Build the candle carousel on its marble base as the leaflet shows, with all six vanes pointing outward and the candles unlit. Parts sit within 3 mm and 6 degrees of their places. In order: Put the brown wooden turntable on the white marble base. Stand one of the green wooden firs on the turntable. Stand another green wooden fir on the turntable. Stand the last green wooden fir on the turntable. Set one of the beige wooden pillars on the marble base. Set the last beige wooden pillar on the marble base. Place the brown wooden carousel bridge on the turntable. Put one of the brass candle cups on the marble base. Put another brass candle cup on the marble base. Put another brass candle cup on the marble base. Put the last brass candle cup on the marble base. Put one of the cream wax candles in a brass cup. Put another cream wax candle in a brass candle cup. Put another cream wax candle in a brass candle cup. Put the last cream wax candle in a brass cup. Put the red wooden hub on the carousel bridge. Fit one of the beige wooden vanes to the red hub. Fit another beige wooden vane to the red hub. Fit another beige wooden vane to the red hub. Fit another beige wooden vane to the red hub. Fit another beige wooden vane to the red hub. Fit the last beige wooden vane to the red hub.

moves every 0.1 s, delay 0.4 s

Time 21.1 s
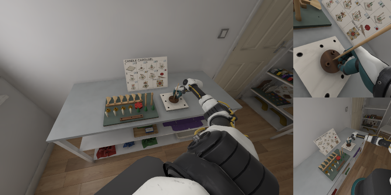C546 R567661406498600499439500579006t515537623i524559625m506556625r490543556l478542551e581595310 E464545

R499502498
R499501499
R499500499
hold
hold
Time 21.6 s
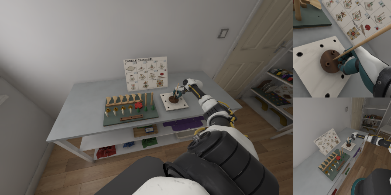C546 R568662406498600499439500579006t515537623i524559625m506556625r490543556l478542551e580595311 E464545

R499498498t500508497i499495498m500496498
R499497498t499500500i500499500m500499500
R500496498t500498500i500502500m500502500
R500495498t500496500i500504500m500505500
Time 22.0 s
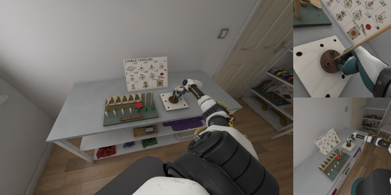C546 R568663407498600499439499579006t515536623i524559625m506556625r490543556l478542551e579596311 E464545

R499490498t500490500i500511500m500514500r500499502l500499501
R498483500t500490500i500511500m500514500r500497503l501497503
R495476509i500506500m500508500r500498506l500499504
R489471519500502500500r500499504l501499503
R481463524500506500500r500500503l501500505
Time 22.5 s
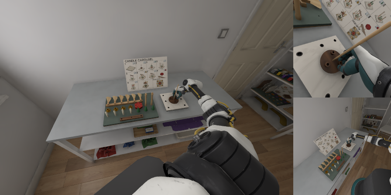C546 R568662406498600499439500579010t515534624i524561625m506557625r490543556l478542551e580595311 E464545

R475456524500511500500r500500502
R470455514500515501500t500500501r500500502l500500504
R466457501500517501500r500500502l500500502
R464463485500517500500r500500502
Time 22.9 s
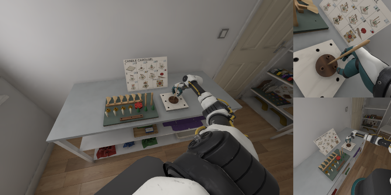C546 R566655410498600499439499580031t515524624i524571625m506570625r490540560l478540554e578594314 E464545

R463470473500517501500r500500502
R461475464499518502500r500500502
R460479459499518502500
R459483456499519502500
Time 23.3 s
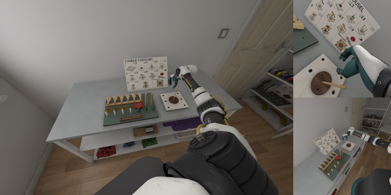C546 R553636417497600499457499590032t515523624i524570625m506570625r490540564l478539559e574594316 E464545

R459487455499520502500
R461492457500521501500
R464497462500521501500
R465502465499521502500
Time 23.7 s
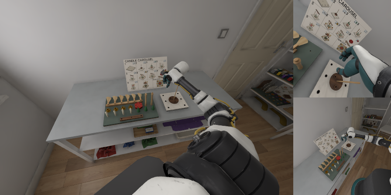C546 R537625404496600500482499598031t515524625i524570625m506570625r490540566l479539559e581595310 E464545

R467510468499521502500
R469517470499521501500
R468528474499522501500
R466539480499522501500
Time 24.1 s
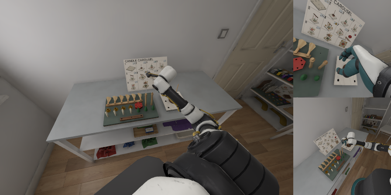C546 R521621386494600503513498599031t515524625i524570625m506570625r490540566l479539559e566613306 E464545

R470543488499515500500
R478539495
R488528499
R495515500
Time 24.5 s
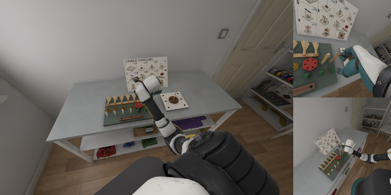C546 R510627375492600505541499591031t515524625i524570625m506570625r490540566l479539559e533629293 E464545

R499506499
R499502498
hold
hold
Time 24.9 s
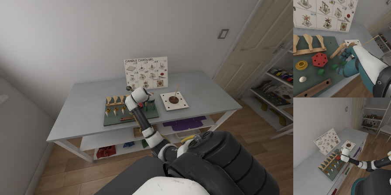C546 R499645371493600505556500583031t515524625i524570625m506570625r490540566l479539559e520632283 E464545

hold
hold
hold
R501499500
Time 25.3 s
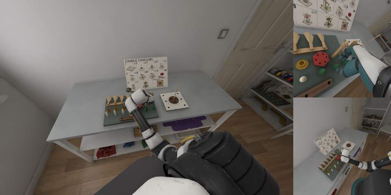C546 R499647371493600505556500583031t515524625i524570625m506570625r490540566l479539559e520632282 E464545

hold
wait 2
R501506499
R502515499
R502521499
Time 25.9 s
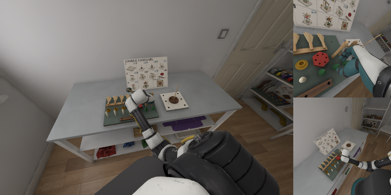C546 R499647372493600505556500583031t515524625i524570625m506570625r490540566l479539559e521632282 E464545

R501523499
R500520499
R499514499
R499507498
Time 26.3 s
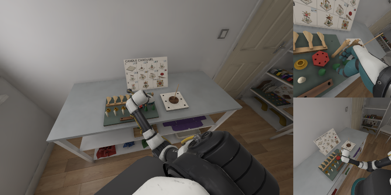C546 R499650372493600505556500583031t515524625i524570625m506570625r490540566l479539559e522633281 E464545

hold
hold
hold
R499499499t500512500i500489501m500489501
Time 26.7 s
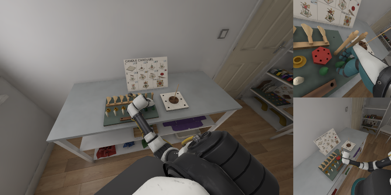C546 R500659372493600505556500583031t515524625i524570625m506570625r490540566l479539559e523634279 E464545

R498500498
Rt500506500i500492500m500493500
Rt500504499i500498499m500498499
Rt501509497i499497498m500496497r500500499l500500499
Rt502514495i499495498m500494497r500500497l501500497
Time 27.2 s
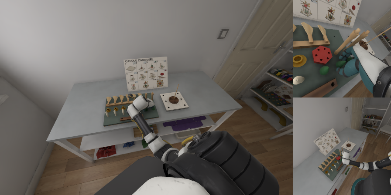C546 R499661372493600505556500583027t515526625i524568626m506568625r490540566l479539559e523634279 E464545

Rt501515495i499494498m500493497
R500496499t501510497i499495499m500494498r500500497
R500488499r500500497l500500498
R501477499l500500498
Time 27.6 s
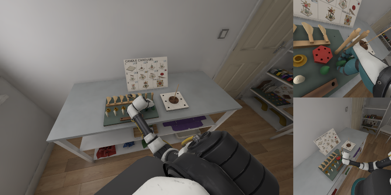C546 R499661371493600505556500583019t515529625i524562626m506563626r490540566l479539559e523634278 E464545

R507468496r500500497l500500498
R516464494r500500497l500501498
R529461496
R541461500500501500500i499495498r500501498l500501498
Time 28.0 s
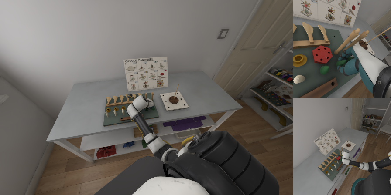C546 R499660371493600505556500583017t515531624i524563626m506564626r490540563l479539557e523634279 E464545

R550469505500506500500
R556479511500512500500
R558487516499517500500r500501499l500501498
R557491520500519500500
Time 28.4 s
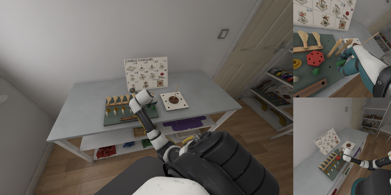C546 R507645370493600505556499583017t515531624i524563626m506564626r490540559l479540553e529633283 E464545

R556497523500520500500
R554503526500520500500r499501499
R548513529500518500500
R542524529500515500500t501512497m499493497r500501499
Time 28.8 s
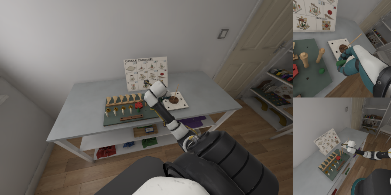C546 R530636375493600506568500573017t515531624i524562625m507564626r490541557l478541552e556624294 E464545

R530528525501509500500t501513497i499494499m499492497
R519526518t501514496i499494498
R509518509
R502509502t501513496
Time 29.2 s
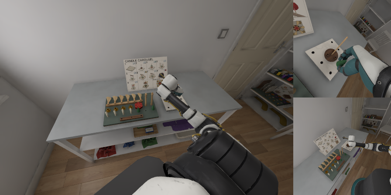C546 R553638386495600507586501551017t515531624i524562625m507564626r490542556l478542551e573611302 E464545

R498504499t501511497i499495499m500493497
R498502499t501509497i499496499m500494497
R499500499
hold
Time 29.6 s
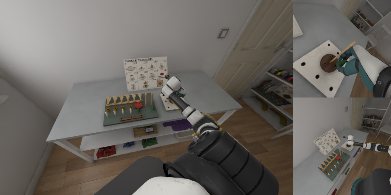C546 R563648394495600508590501543017t515531625i524562625m506564626r490543556l478542550e571611303 E464545

hold
hold
hold
hold
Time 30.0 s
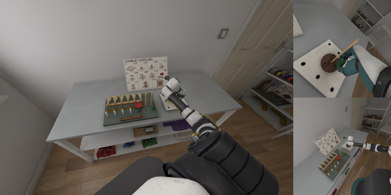C546 R563651395495600508590501544017t515530624i524562625m506563625r490543556l478542550e570612303 E464545

hold
R499499499501500498500
R499501499503500497500
R498503499503500498500
R499503498502500499500
R500502499
R500503499
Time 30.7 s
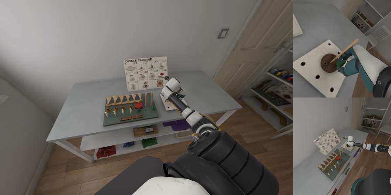C546 R563651395496600509590499544017t515530624i524562625m506563625r490543556l478542550e569613303 E464545

R499503499
R499504499
R499504499
R499504499
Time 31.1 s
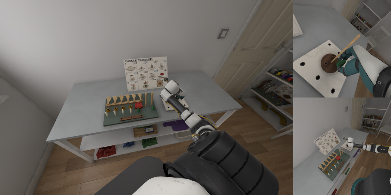C546 R563653395498599512590496544017t515530624i524562625m506563625r490543556l478542550e568614301 E464545

R500503499t500510498
R500502499
hold
hold
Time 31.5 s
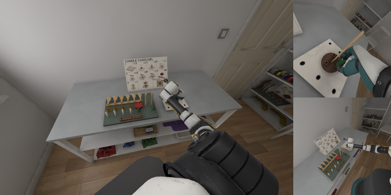C546 R563655395498599512590496544017t515530624i524562625m506563625r490543556l478542550e567615301 E464545

hold
R499497500t500505499i500498500m500497499
Rt500499500i500499500m500499500
R500497499t500498500i500502500m500502500
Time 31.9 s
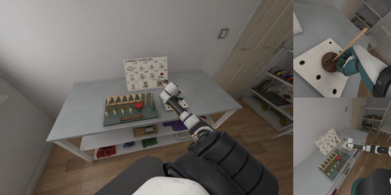C546 R563657395498599512590496544017t515530625i524562625m506563625r490543556l478542550e567616301 E464545

R500496499t500496500i500504500m500504500
R500487499t500494500i500508500m500507500r500499502l500499501
R499478499t500495500i500506500m500505500r500497503l501498505
R499469499t501498500r500498506l500499504
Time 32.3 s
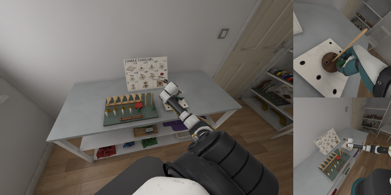C546 R563656395498599512590496544019t515530625i524562626m506564625r490543556l478542550e567616301 E464545

R498465498r500499504l501498504
R494466492500499500500r500500503l500499504
R488469485499496500500m501500500r500500502l501499504
R478469478499492500500r500500502
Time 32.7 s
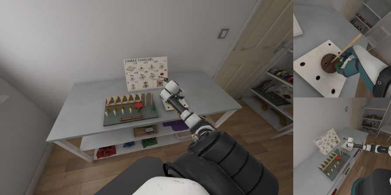C546 R563652395498599512590496544031t514524625i524569626m506570625r490541558l478541552e569614302 E464545

R467470474499488501500r500500502
R456479474498484501500r500500502l500500501
R450490477498483500500r500500502
R445500481498482500500
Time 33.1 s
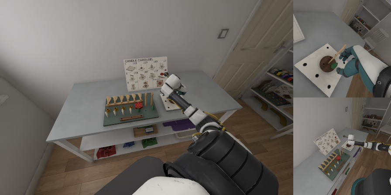C546 R561640393498599512589496545031t515524625i524570626m506570625r490540562l478539557e575609303 E464545

R442507484498481501500
R444517487498482501500
R450525489498485500500
R463530492499491500500
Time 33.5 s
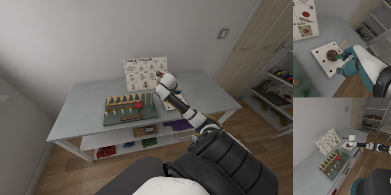C546 R543630381495599510577497564031t515524625i524570626m507570625r490540565l479539559e571613301 E464545

R477529495
R490520497
R497510498
R500504499
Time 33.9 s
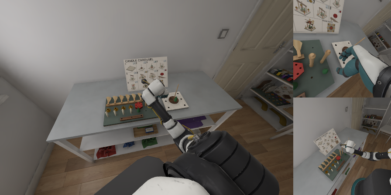C546 R520637375493600505558500581031t515524625i524570626m507570625r490540566l479539559e546628293 E464545

R500501499
hold
R499499499
hold
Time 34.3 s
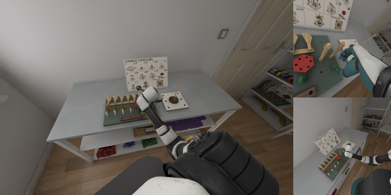C546 R514646374493600504556500583031t515524625i524570626m507570625r490540566l479539559e539631287 E464545

hold
R500506499
R500515499
R500522499
R499523500
R499520499
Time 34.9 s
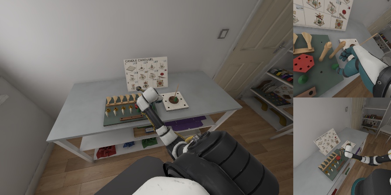C546 R514647374493600504556500583031t515524625i524570626m507570625r490540566l479539559e539632287 E464545

R499514499
R500506499
R500501499
hold
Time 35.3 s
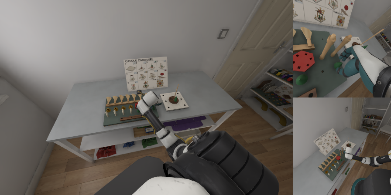C546 R514655374493600504556501583031t515524625i524570626m507570625r490540566l479539559e539633283 E464545

hold
R500499499t500512500i500488500m500488500
R500500499t500505499i499497500m500498500
Rt500505500i500495500m500496500
